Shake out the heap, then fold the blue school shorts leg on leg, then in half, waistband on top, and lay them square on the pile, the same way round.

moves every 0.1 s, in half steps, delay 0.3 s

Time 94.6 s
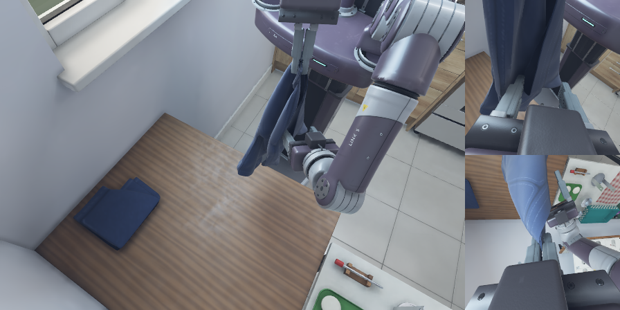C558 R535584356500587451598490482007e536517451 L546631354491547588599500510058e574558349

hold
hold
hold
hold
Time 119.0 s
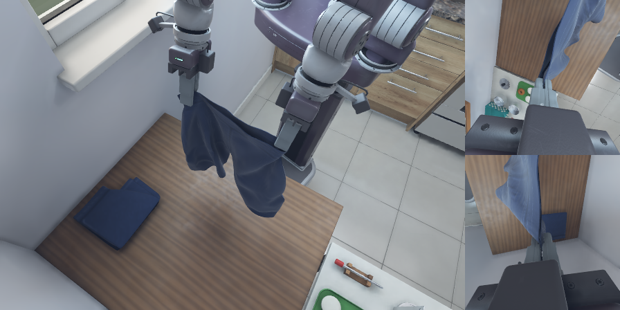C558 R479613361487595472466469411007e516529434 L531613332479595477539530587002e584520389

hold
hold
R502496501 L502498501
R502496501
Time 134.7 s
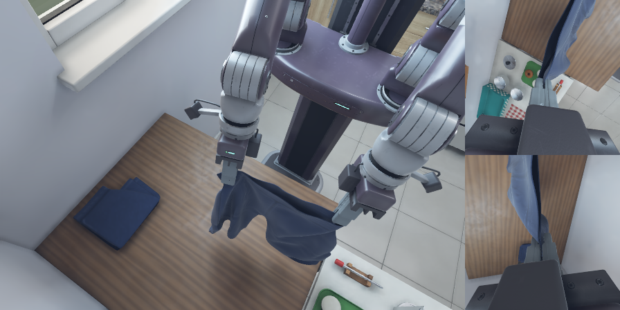C558 R503625318491595470479469407007e528542396 L558625298482595474527530592002e602533361

hold
hold
hold
hold
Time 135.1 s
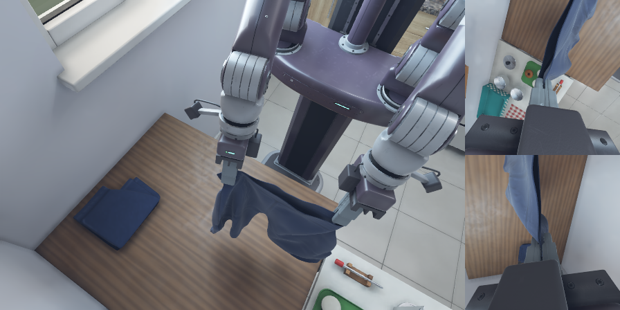C558 R503625318491595470479469407007e528542396 L558625298482595474527530592002e602533361

hold
hold
hold
hold
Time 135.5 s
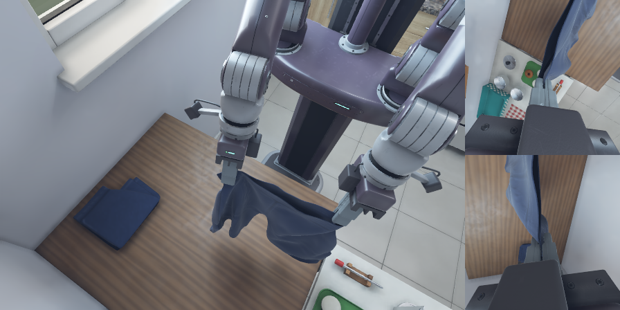C558 R503625318491595470479469407007e528542396 L558625298482595474527530592002e602533361

hold
R498498503500504500500 L499498502498502499500
R496498507500506500500 L493498500498504499500
R490498513500510500500 L486500501497506498500
R486498517499514502500 L478500501495510497500
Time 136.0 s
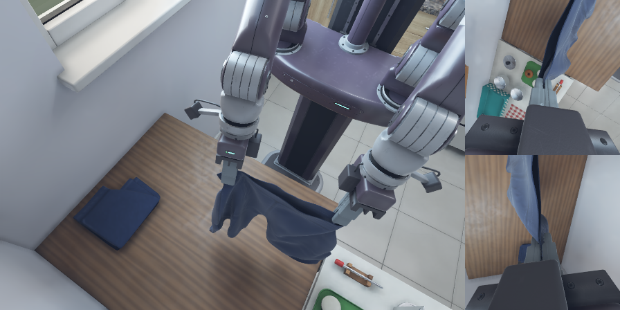C558 R503625318491595470479469407007e528542396 L558625298483595474527530591002e602533361

R481500521499516502500 L472500500495512497500
R476500526499518502500 L466500499494514499500
R474500529501522503500 L459500500491518500500
R472502533501524503500 L454502499491520500500
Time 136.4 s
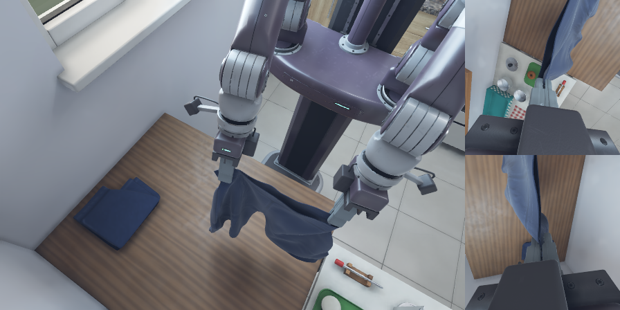C558 R501625320488595471473469409007e528541397 L555625297483595473532532589002e601534360

R469500535501526503500 L448502498491520500500
R466502536501528503500 L442502497490522501500
R465502537501530503500 L436502498490524501500
R464502539500530504500 L434502499490526501500
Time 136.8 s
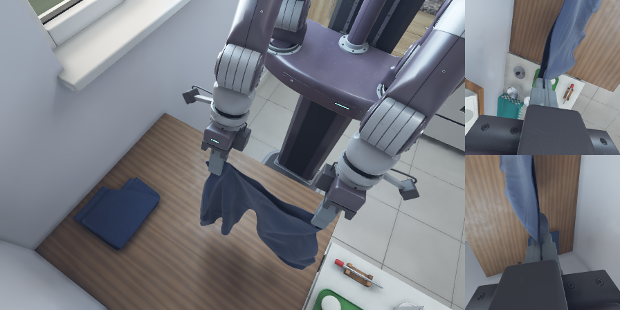C558 R495626326483595473459468414007e528540399 L547626296481593470543536583002e596536359

R463502541501532505500 L429502499487528502500
R463502541502532504500 L424502500486528504500
R465502542502534504500 L421502501488528505500
R465504542501534505500 L418502502490528506500
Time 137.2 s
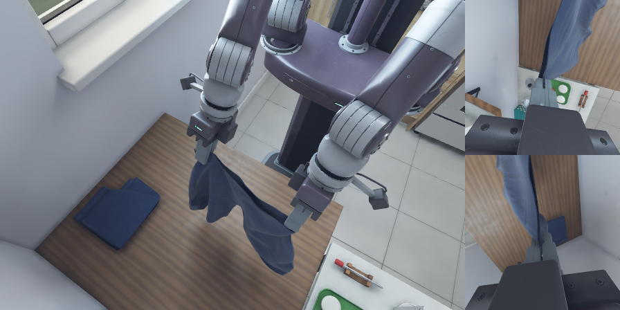C558 R488627333476594478443467425007e526539402 L534627295476591468556540572002e590539356

R464504539501534505500 L417502504489528507500
R465502537504532505500 L417502504491528508500
R467502538504530505500 L415502504491528508500
R468504537504530505500 L414502506492528509500
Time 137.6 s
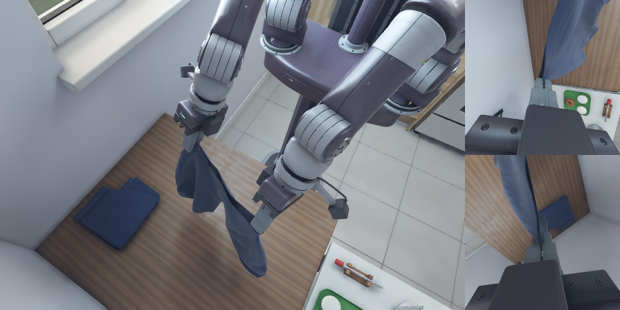C558 R479628341468594486427466441007e525539403 L517628294467588466568547556002e582544354

R471504534504530505500 L414502509492526509500
R470502532502530504500 L416500510494526510500
R471502530502528504500 L421500510494526510500
R475502527505526503500 L424500512494526510500
